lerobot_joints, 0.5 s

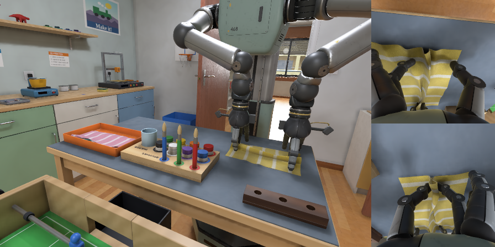R joints 69 -8 -109 75 -69 -15 -15, 389 112 20, -2 1 -100, -99 -15 2, 1, tips 0 -10 146, 23 77 145, 0 8 148, -23 87 141. L joints 72 57 -114 111 -54 -26 -32, 390 305 20, 6 2 -100, 98 17 6, 73, tips 0 45 145, 23 -102 129, 0 -45 146, -23 -102 130. Torso joints 848. Base. Camera 1081 367 318, -77 -56 -29, -60 80 2
{"right_j1.pos": 69.1, "right_j2.pos": -8.5, "right_j3.pos": -109.2, "right_j4.pos": 75.3, "right_j5.pos": -68.9, "right_j6.pos": -15.1, "right_j7.pos": -14.5, "right_grip.pos": 0, "right_thumb_x.pos": 0.0, "right_thumb_y.pos": -10.0, "right_thumb_z.pos": 145.6, "right_index_x.pos": 23.0, "right_index_y.pos": 77.3, "right_index_z.pos": 145.2, "right_middle_x.pos": 0.0, "right_middle_y.pos": 8.2, "right_middle_z.pos": 147.8, "right_ring_x.pos": -23.0, "right_ring_y.pos": 87.0, "right_ring_z.pos": 141.3, "left_j1.pos": 72.1, "left_j2.pos": 57.5, "left_j3.pos": -114.4, "left_j4.pos": 111.0, "left_j5.pos": -53.8, "left_j6.pos": -25.6, "left_j7.pos": -32.3, "left_grip.pos": 58, "left_thumb_x.pos": 0.0, "left_thumb_y.pos": 45.5, "left_thumb_z.pos": 145.1, "left_index_x.pos": 23.0, "left_index_y.pos": -102.3, "left_index_z.pos": 129.2, "left_middle_x.pos": 0.0, "left_middle_y.pos": -44.8, "left_middle_z.pos": 146.1, "left_ring_x.pos": -23.0, "left_ring_y.pos": -101.5, "left_ring_z.pos": 130.2, "t1.pos": 848.4, "forward.pos": 0.0, "left.pos": 0.0, "turn_left.pos": 0.0}

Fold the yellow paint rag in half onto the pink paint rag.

{"right_j1.pos": 69.0, "right_j2.pos": -8.5, "right_j3.pos": -109.2, "right_j4.pos": 75.1, "right_j5.pos": -68.8, "right_j6.pos": -15.0, "right_j7.pos": -14.7, "right_grip.pos": 0, "right_thumb_x.pos": 0.0, "right_thumb_y.pos": 8.5, "right_thumb_z.pos": 136.9, "right_index_x.pos": 23.0, "right_index_y.pos": 77.5, "right_index_z.pos": 145.5, "right_middle_x.pos": 0.0, "right_middle_y.pos": -20.2, "right_middle_z.pos": 132.1, "right_ring_x.pos": -23.0, "right_ring_y.pos": 86.9, "right_ring_z.pos": 141.3, "left_j1.pos": 72.0, "left_j2.pos": 56.9, "left_j3.pos": -114.1, "left_j4.pos": 109.3, "left_j5.pos": -53.3, "left_j6.pos": -25.1, "left_j7.pos": -33.1, "left_grip.pos": 50, "left_thumb_x.pos": 0.0, "left_thumb_y.pos": 45.2, "left_thumb_z.pos": 145.1, "left_index_x.pos": 23.0, "left_index_y.pos": -102.8, "left_index_z.pos": 128.6, "left_middle_x.pos": 0.0, "left_middle_y.pos": -44.9, "left_middle_z.pos": 146.7, "left_ring_x.pos": -23.0, "left_ring_y.pos": -103.0, "left_ring_z.pos": 128.8, "t1.pos": 848.0, "forward.pos": 0.0, "left.pos": 0.0, "turn_left.pos": 0.0}
